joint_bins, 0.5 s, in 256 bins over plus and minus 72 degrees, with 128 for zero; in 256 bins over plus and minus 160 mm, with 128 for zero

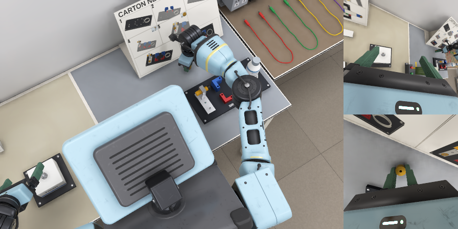R joints 120 27 -99 47 -84 81 -24, 684 -300 16, 0 0 -100, 69 -73 0, 25. L joints 31 70 52 144 -86 92 54, 377 360 288, 73 -25 -64, -1 -93 36, 110. Torso joints 326. Base. Camera 2 38 1331, 35 -14 -93, -36 -93 0

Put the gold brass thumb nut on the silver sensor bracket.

144 153 130 174 128 140 144 0 128 128 128 128 128 128 128 255 128 128 128 128
